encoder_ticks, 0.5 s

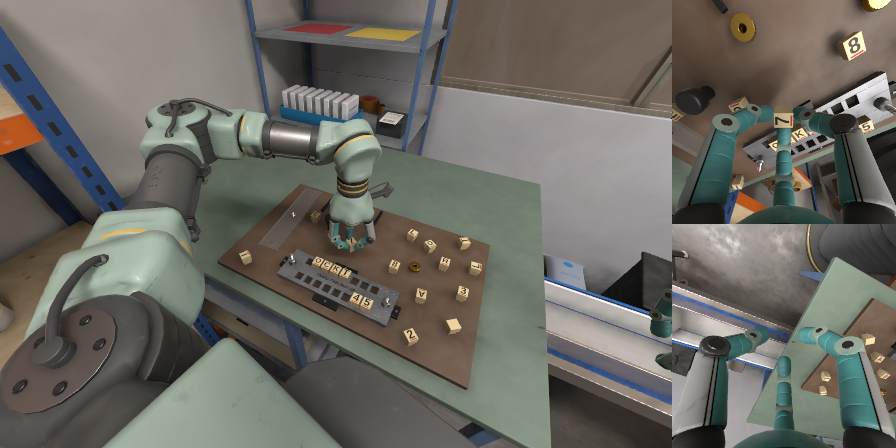R joints 107 43 -96 106 -114 113 112, 474 -213 1083, 0 0 -100, -5 100 0, 38, tips 0 -27 147, 23 14 147, -23 14 147. L joints 97 57 -99 115 -120 103 -58, 442 286 983, 0 0 -100, 11 -99 0, 19, tips 0 19 147, 18 -10 146, -11 -6 146. Torso joints 398. Base. Head 38 43. Camera 91 52 1437, 57 45 -69, 62 -79 0
3266,2543,960,3257,754,3333,3327,38,0,-27,147,23,14,147,-23,14,147,3146,2694,923,3360,677,3215,1393,19,0,19,147,18,-10,146,-11,-6,146,398,0,0,2048,2482,2539

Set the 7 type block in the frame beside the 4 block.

3265,2542,960,3256,754,3332,3327,38,0,-27,147,23,14,147,-23,14,147,3178,2686,886,3596,685,3175,1048,4,0,15,145,13,-8,145,-7,-4,144,398,0,0,2048,2482,2539
